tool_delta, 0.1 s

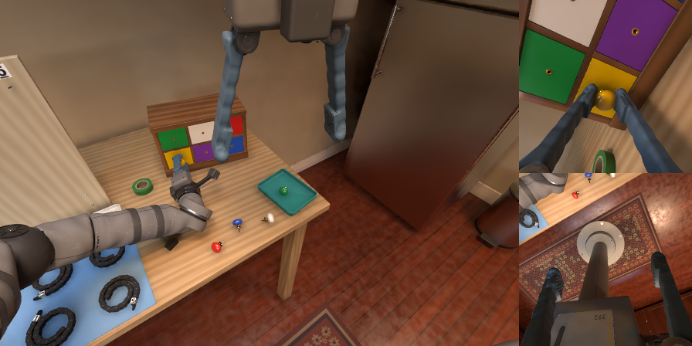R 24 175 238, 0 100 0, 96 0 27, 124. L -259 560 619, -36 12 93, 30 96 -1, 23. Camera 1430, 0 70 71, 100 0 0

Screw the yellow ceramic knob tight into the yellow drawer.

R500500500 L500499501500500553495
